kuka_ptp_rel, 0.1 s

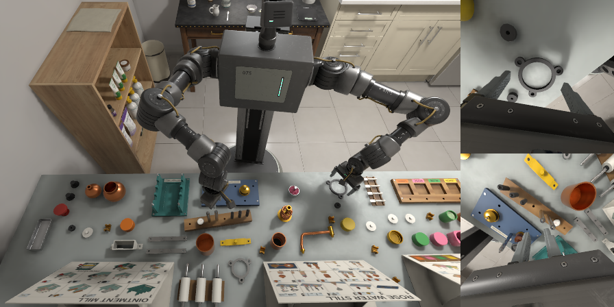R joints 107 14 -115 88 -69 17 101, 563 -131 195, -1 0 -100, 89 -45 -1, 28. L joints 89 70 -120 123 -64 -17 87, 344 433 45, 0 0 -100, -80 -60 0, 104. Torso joints 727. Base. Camera 911 -43 1090, -54 -6 -84, -12 99 1

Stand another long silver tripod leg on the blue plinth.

R: PTP_REL {A1 -0.81, A2 -0.53, A3 -0.27, A4 -1.49, A5 0.04, A6 0.25, A7 -0.12}
L: PTP_REL {A1 0.00, A2 0.07, A3 0.00, A4 0.05, A5 0.01, A6 -0.03, A7 -0.03}
